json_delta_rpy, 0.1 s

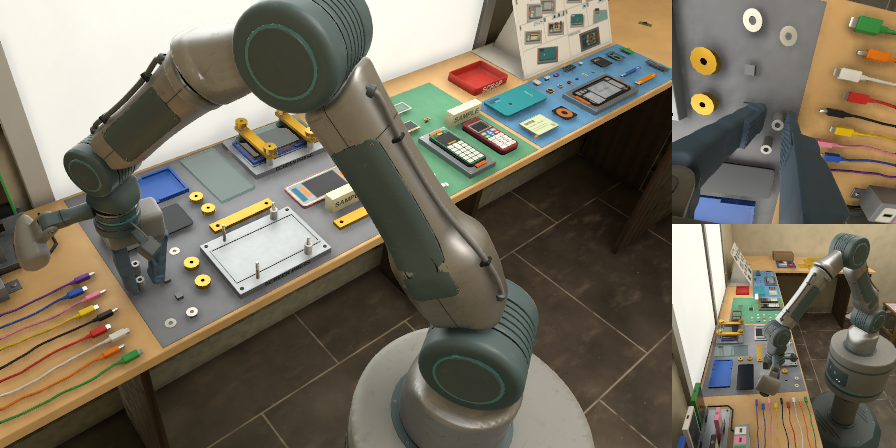R 564 46 18, 0 0 -100, 50 87 0, 23. Base. Camera 22 474 760, 30 -67 -68, -88 -47 6

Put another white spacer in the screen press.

{"arm": {"position": {"x": -0.4, "y": -0.2, "z": -0.3}}}
